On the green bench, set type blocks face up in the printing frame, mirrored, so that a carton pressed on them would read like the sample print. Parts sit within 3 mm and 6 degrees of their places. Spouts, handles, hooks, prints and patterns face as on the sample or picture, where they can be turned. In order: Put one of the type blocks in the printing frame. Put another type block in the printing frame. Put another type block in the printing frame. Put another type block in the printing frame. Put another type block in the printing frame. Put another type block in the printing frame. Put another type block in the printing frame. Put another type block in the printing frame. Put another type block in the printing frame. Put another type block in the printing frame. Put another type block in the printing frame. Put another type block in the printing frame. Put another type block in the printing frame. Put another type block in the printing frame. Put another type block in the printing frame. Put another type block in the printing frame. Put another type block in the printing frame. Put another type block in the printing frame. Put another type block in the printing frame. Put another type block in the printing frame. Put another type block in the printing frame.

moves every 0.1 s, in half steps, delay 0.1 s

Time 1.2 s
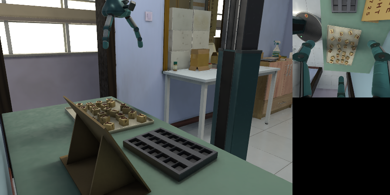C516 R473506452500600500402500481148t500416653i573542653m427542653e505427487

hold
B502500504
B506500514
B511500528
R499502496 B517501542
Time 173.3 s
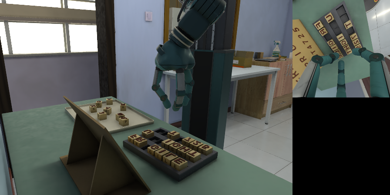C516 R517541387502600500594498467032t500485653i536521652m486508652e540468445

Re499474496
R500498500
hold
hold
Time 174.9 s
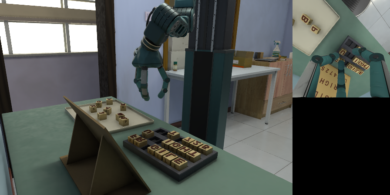C516 R499546425502600499568498427032t500485653i536521652m486508652e534484472

R442526621502542501500
R444526620502542501500
R444526620502544501500
R445528622502544501500
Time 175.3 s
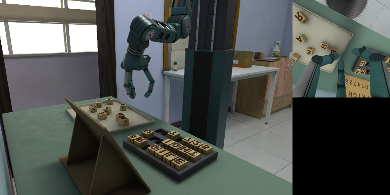C516 R488552450502600500544499410032t500485653i536521652m486508652e532490487

R444526620502542501500
R444526620500542502500
R442528621500542502500
R442530621502542501500
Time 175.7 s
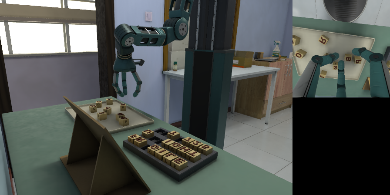C516 R476557475501600499514499401032t500485653i536521652m486508652e530492497

R442532621502542501500
R444536618502542501500
R446540611502540501500
R453536597502534501500
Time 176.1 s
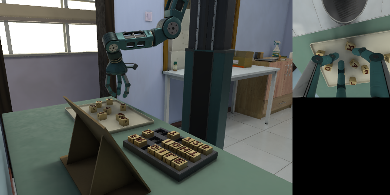C516 R465565500501600499484499401032t500485653i536521652m486508652e524491502

R462528575502528501500
R476516547502518501500
R487506522
R496500507500502502500
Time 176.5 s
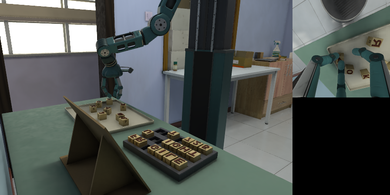C516 R458570513501600500468500405032t500485653i536521652m486508652e513487506

hold
hold
hold
Ri491495500m493504500
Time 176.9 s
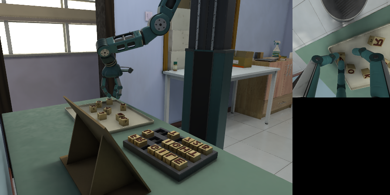C516 R458569514500600500467500406032t500485653i536521652m486508652e513487506

Ri494497502m494504499
Ri494497502m494504499
Ri494497502m492504500
Ri492496501m491505501
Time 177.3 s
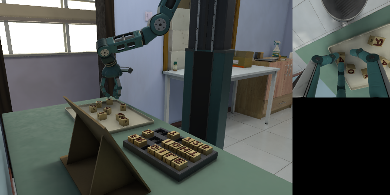C516 R458570514500600500467500406032t500485653i530518654m481511651e513487506

Ri491495500m490506501
Ri490494499m490506501
Ri490494498m490506500
Ri492495498
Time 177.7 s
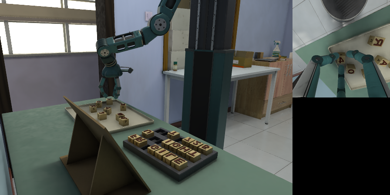C516 R458570514500600500467500406033t500485653i520512654m469518653e513487506

Rm495503500
hold
hold
R500506500
R500514500
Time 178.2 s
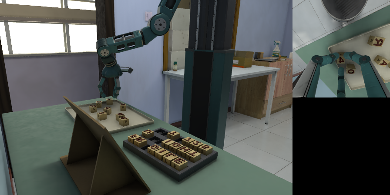C516 R458570514500600500467500406033t500485653i514508653m463521653e513487506

R498520500500498500500
R498520500
R500518500
R500512500
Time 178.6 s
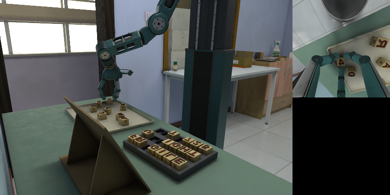C516 R457573514500600500468500405033t500485653i514508653m463521653e510486506

R500506500
hold
hold
hold
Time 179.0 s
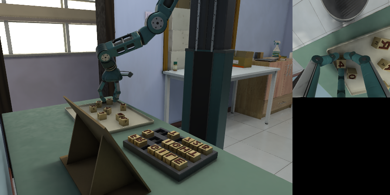C516 R458575514500600500468500405033t500485653i514508653m463521653e509485505

Rt500505500i495497500m506496500
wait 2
Rt500503500m505497500
Rt500504499i496498499m507496499
Rt500505499i495497499m510494498
Rt500506498i494497498m512493497
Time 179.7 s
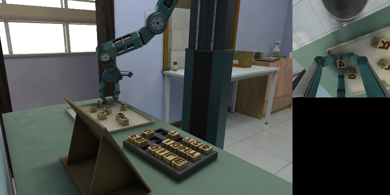C516 R458575514500600500468500405024t500489653i510506653m467519653e509485505

Rt500505497i494496497m513492496
Rt500505496m514492496
hold
hold
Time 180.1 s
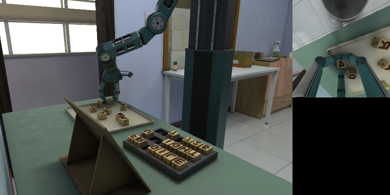C516 R458575514500600500468500405021t500491652i508505653m467519653e509485505

hold
R500494500
R500488500
R500476500
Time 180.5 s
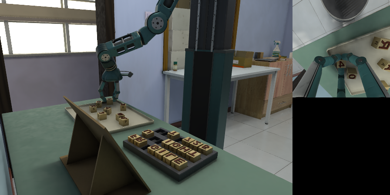C516 R458574514500600500468500405021t500491651i508505653m467519653e510486505

R501464498
R500456492500506500500
R495456481500514500500
R491464455501528498500
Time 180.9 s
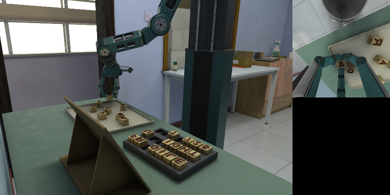C516 R458568513500600500467500406021t500491651i508505653m467519653e513487506

R487476427501542498500
R489488402501556498500
R497496384500564498500
R511498374500568498500
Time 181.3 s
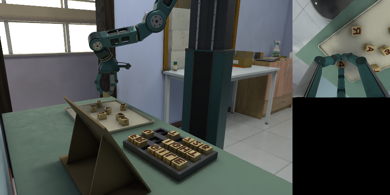C516 R456562500501600501442501418021t500491651i508505653m467519653e506483500

R527500372500568498500
R542500375501566498500
R553500376500564500500
R564500382500564500500
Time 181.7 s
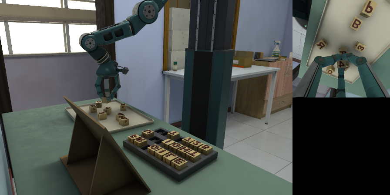C516 R460562474502600502411502454021t500491651i508505653m467519653e498475489

R575502390500564500500
R582502396500564500500
R589502401499564502500
R592500404499568502500
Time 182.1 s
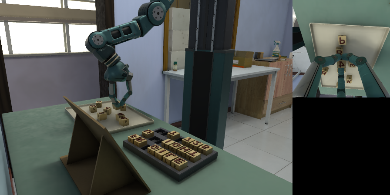C516 R475562452502600503400502496021t500491651i508505653m467519653e506479483

R595500408499570502500
R596502409499572502500
R594502412497574503500
R590502411497576503500
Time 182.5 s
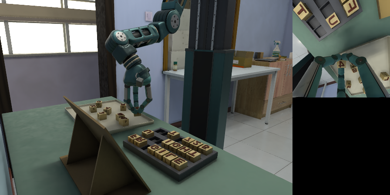C516 R494562433501600503410500543021t500491651i508505653m467519653e521486484

R586504412497578503500
R584508410496578501500
R576512414496574501500
R564512425497564503500
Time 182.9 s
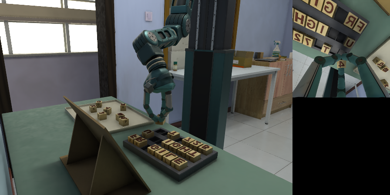C516 R512563415501600503444499583021t500491651i508505653m467519653e532489484

R547508439497552503500
R530506462496534501500
R514502480496518501500
R504500493
